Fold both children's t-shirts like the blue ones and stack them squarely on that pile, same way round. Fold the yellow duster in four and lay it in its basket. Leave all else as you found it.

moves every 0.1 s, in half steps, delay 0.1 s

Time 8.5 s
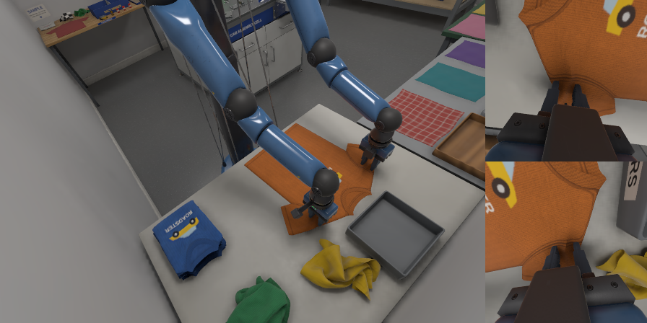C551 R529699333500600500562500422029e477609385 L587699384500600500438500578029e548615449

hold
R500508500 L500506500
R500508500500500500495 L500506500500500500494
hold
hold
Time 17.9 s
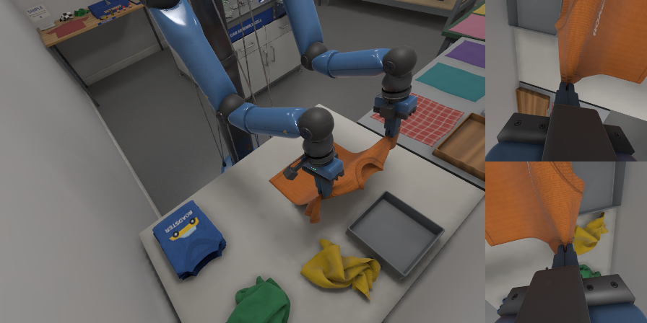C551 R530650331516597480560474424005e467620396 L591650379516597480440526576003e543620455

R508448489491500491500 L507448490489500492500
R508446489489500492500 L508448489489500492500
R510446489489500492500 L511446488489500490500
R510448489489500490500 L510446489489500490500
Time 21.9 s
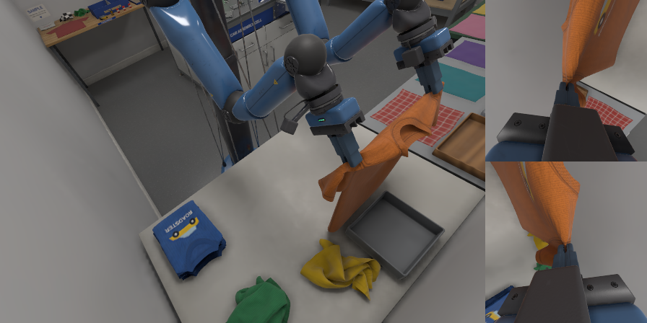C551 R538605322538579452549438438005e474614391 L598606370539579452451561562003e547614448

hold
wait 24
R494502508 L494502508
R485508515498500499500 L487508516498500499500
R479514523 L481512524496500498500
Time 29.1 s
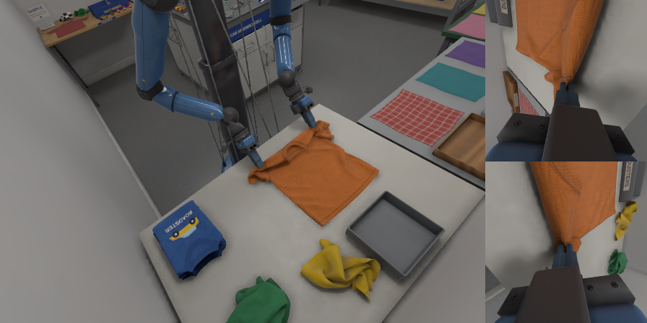C551 R484693390543572446544431443005e388618440 L544693438543572445455569556003e521618543

hold
hold
hold
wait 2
R500500500498500499525 L500500500500500500526
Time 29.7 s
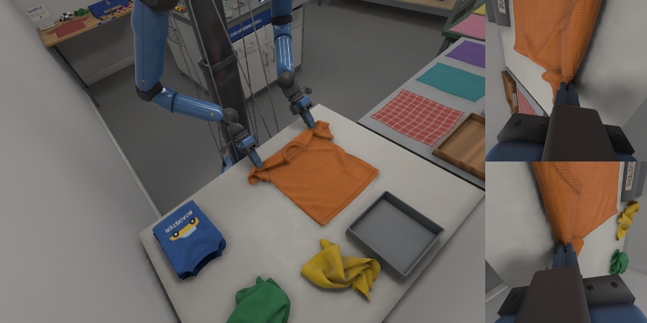C551 R483694391543572446544431443005e387618439 L544693439542572445455569556003e522618543

hold
hold
R500498500
hold
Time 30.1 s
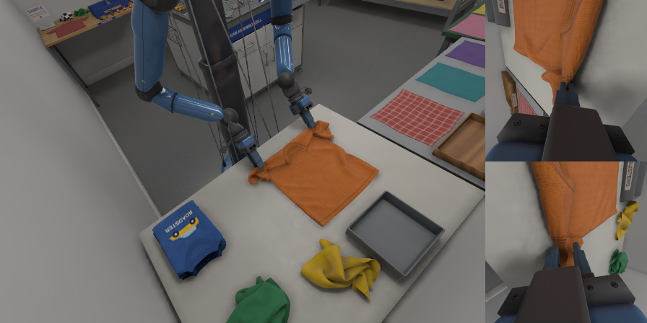C551 R483694391543572445544430443030e387618439 L544694439542572445455569556010e522618543

hold
hold
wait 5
R495496506503500504503 L495494506502500501503
R491490513504500505505 L489488512505500503505
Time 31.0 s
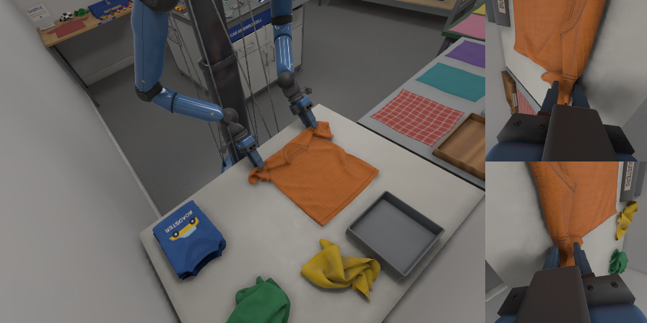C551 R483693391543572445544430443030e387618439 L544693439542572445455569556029e522618543

R488484519506500505500 L487484516507500504500
R486478518510500507507 L486478518508500506507
R485472515512500511500 L487472516511500508500
R489468512514500512500 L489468512514500512500
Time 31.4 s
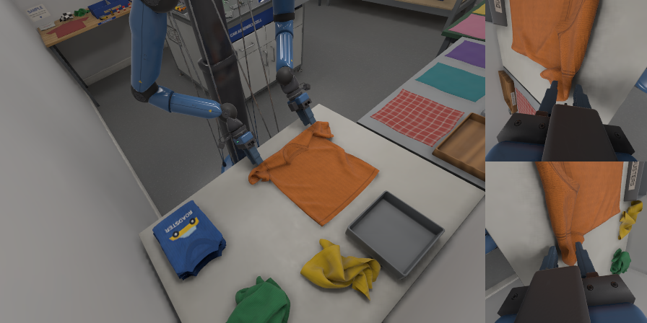C551 R481690394540576449547436440037e384616437 L541690442540576449453565560036e525616546

R492464511516500513500 L492464511516500513500
R493462510516500513503 L493462510516500513503
R494460508516500513500 L494462508516500513500
R497462505514500512500 L495462504514500512500
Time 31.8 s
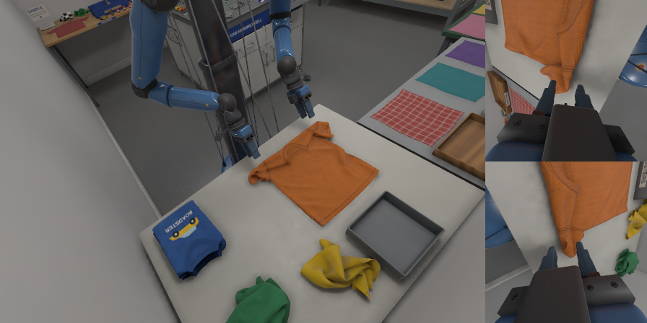C551 R479682397532585459553448433040e384615442 L539682445533585459448553567039e520615547

R499470502511500508500 L497468501511500510500
R500478500508500506500 L500476500508500506500
R500488500 L500488500
L500496500
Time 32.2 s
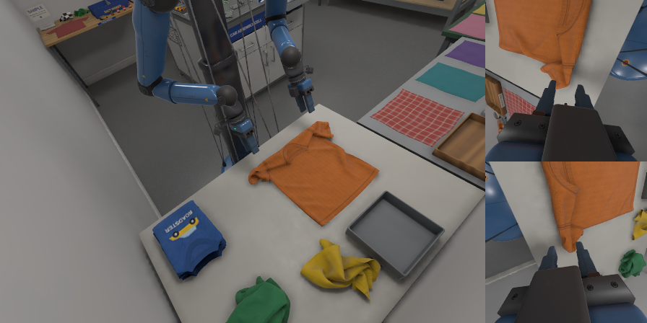C551 R478675398526591467556458429040e388617446 L539675445526590466444543571039e515617544

hold
hold
R510500498504500502496 L500502491503500504496
R521502495504500505489 L501504480506500505489
R531504493508500506500 L503506468508500506500
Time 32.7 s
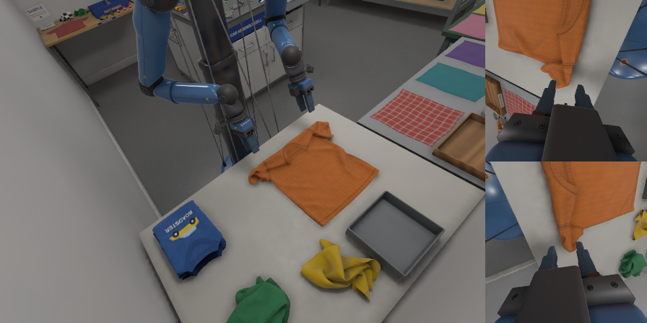C551 R479675398525591468556459428040e390618446 L538674445525591467444541572039e514618543

R540508492511500508482 L505508460511500508480
R544512489512500511500 L504512457513500509500
R544514489512500511491 L505514455512498511491
R544514489512500511500 L505516455512498511500
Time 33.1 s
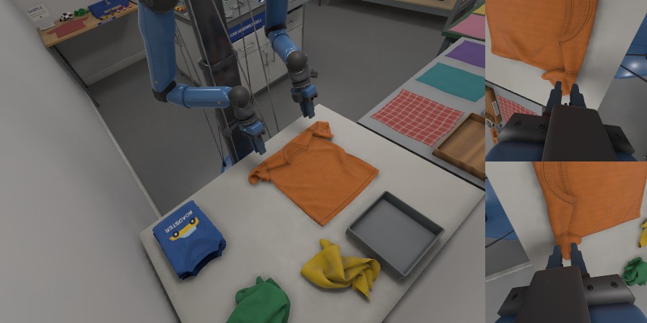C551 R487677396520595475559468426020e402625442 L539677436520595475442532575019e514625530

R542516488512500511489 L504516457514500512490
R542516488513500509500 L505518460514500512500
R541518485513500509500 L508518459512500511500
R541518483512500511500 L509520457511500510500
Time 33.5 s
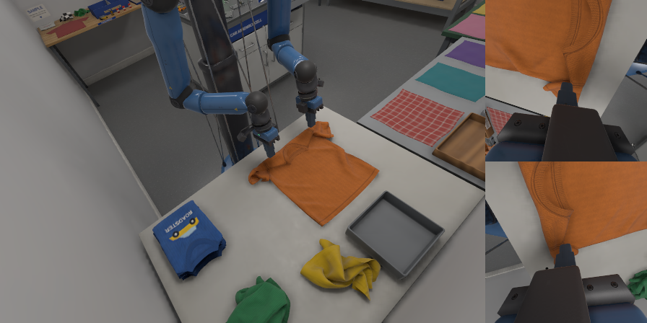C551 R497680393512598485561480423000e418630436 L540680427512598485439519577000e516630513

R540520480511500510500 L511520458510500507500
R541524478510500507500 L511524458510500507500
R539528477508500506500 L512526459509500509500
R533530481508500506500 L511530465509500509500
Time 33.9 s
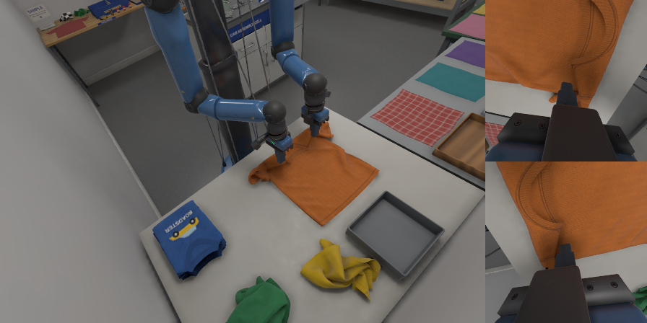C551 R506685388505600493562492422000e432632429 L542686417505600494438508578000e519632498

R525532486508500506500 L507532474508500506500
R514534494507500504500 L503534486505500503500
R504534497504500502500 L500534496
R497528501 L498530504500500500500
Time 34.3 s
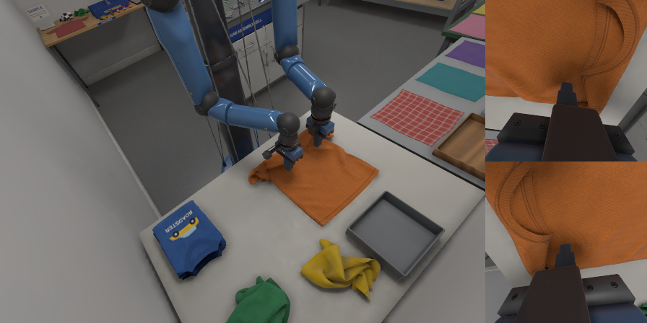C551 R512693385500600500562500421000e442632424 L544693411500600500438500578000e522632488

R498522504 L497522505
R498512504 L498512504
hold
R500500500
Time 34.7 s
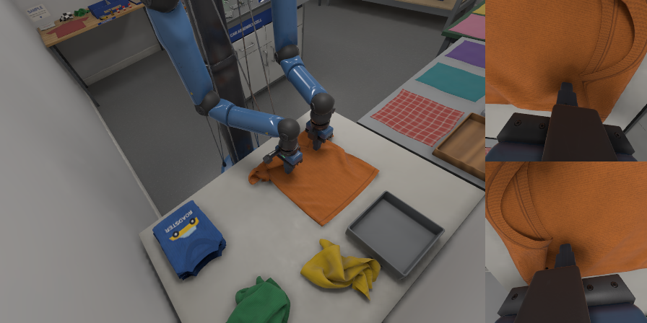C551 R511698385500600500562500421000e442632424 L543698412500600500438500578000e522632488

hold
hold
R495498504 L496500503
R493498510 L492500507
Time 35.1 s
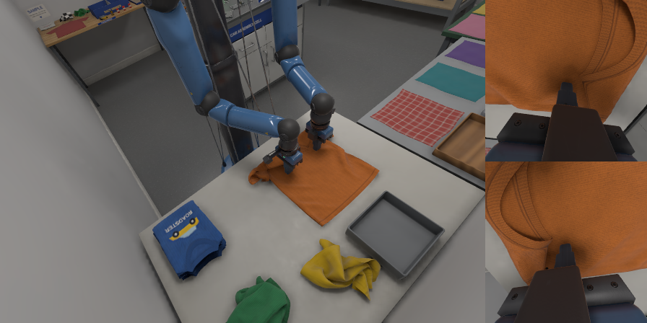C551 R511698385500600500562500421000e442632424 L543698412500600500438500578000e522632488

R488500514 L489498512
R485502517 L487498516
R484500519 L485500517499500502500
R484500521 L484500519
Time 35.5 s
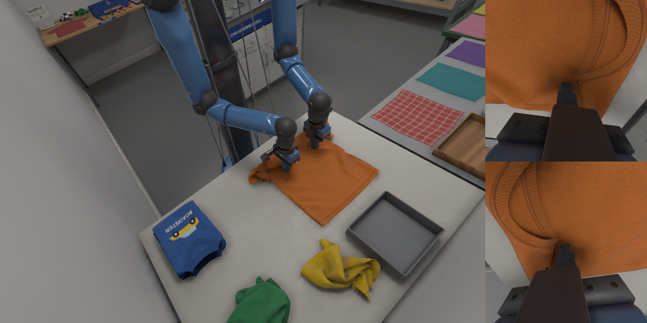C551 R509698388500600500562500421000e439632426 L541698414500600500438500578000e521632491

R482500522 L484498519
R482500522 L483500520
R482500522 L484500521
R483500520 L484500521
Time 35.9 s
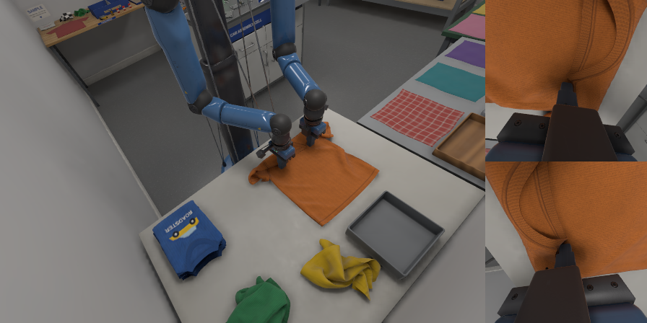C551 R505698393500600500562500421000e434632429 L538698418500600500438500578000e520632496

R482500522 L483500520
R482500522 L483500520
R482500522 L483500520
R483498520 L483498520
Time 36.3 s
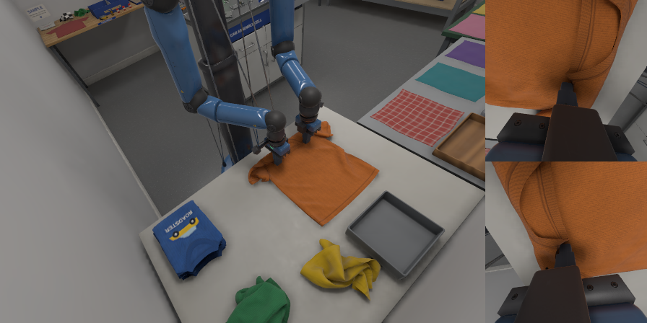C551 R501698398500600500562500421000e429632431 L534698423500600500438500578000e519632501

R483500520 L483500520
R484500521 L483500520
R482500522 L483500520
R482500522 L483500520
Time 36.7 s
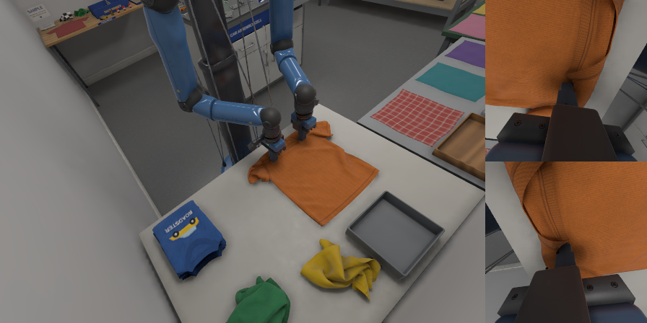C551 R497698403500600500562500421000e424631433 L530698428500600500438500578000e518631506

R482500522 L482500522
R483500520 L482500522
R483500520 L483500520
R483500520 L483500520
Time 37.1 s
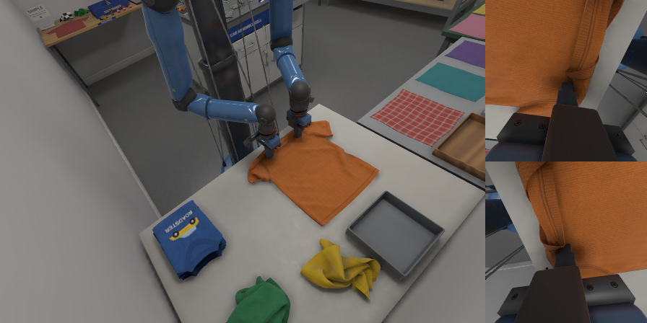C551 R493698407500600500562500421000e419630434 L526698433500600500438500578000e518630512

R483500520 L482500522
R482500522 L482500522
R482500522 L482498522
R482500522 L482500522
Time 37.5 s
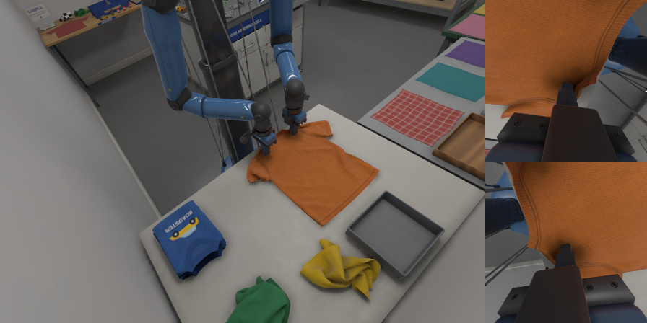C551 R490698412500600500562500421000e413629434 L523698437500600500438500578000e519629517

R483498520 L482500522
R483500520 L482500522
R484500521 L483500520
R485500519 L485500519
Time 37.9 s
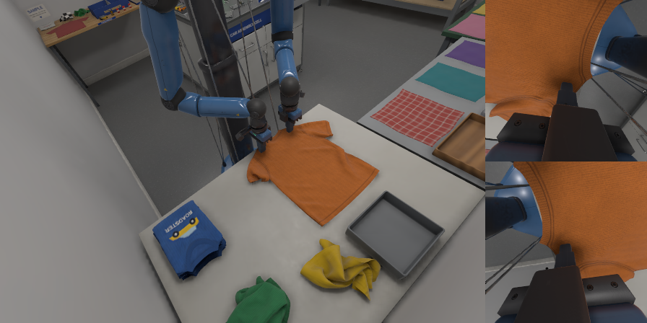C551 R486698417500600500562500421000e408628434 L519698443500600500438500578000e521628522

R488500514 L487498516
R493500510 L490500511
R495500506 L496500507
L499500502502502501500
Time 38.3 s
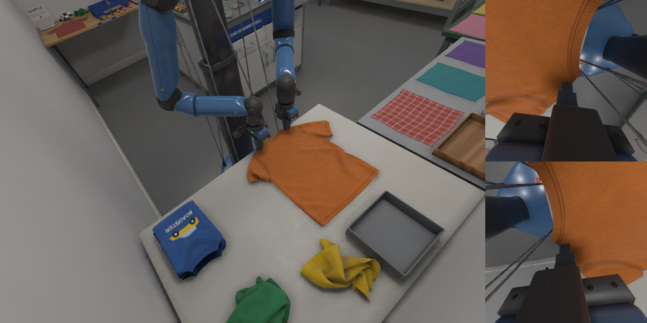C551 R483698420500600500562500421000e405627433 L516698446500600500438500578000e523627525

hold
L500500500500500500500
R501498498 L502498501
R501492498500506500500 L506490497500494500500
